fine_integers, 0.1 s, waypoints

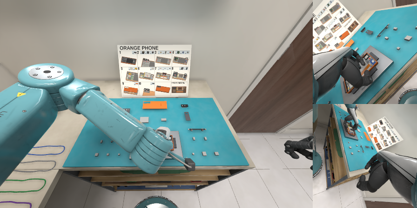R 257 -400 140, 0 0 -100, 76 65 0, 13, tips 17 27 106, 17 67 108, 6 44 74. L 340 -29 41, -9 -4 -100, -98 15 8, 10, tips 18 -29 107, 18 -65 108, 7 -43 74. Base. Head 0 46. Camera 168 0 466, 70 0 -72, 0 -100 0
25725,-39979,14018,-13118,-28512,8,1326,1719,2689,10646,1725,6673,10780,620,4357,7415,33955,-2903,4073,19839,-23145,-429,1050,1770,-2881,10676,1782,-6529,10823,664,-4333,7382,0,0,0,-1,8002

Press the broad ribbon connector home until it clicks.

25725,-39953,14029,-13045,-28530,-16,1345,1717,2670,10654,1701,6683,10782,595,4368,7344,34095,-2745,3924,18988,-23836,-12,1101,1776,-2839,10681,1783,-6553,10820,663,-4334,7394,29,38,-1,1,7999
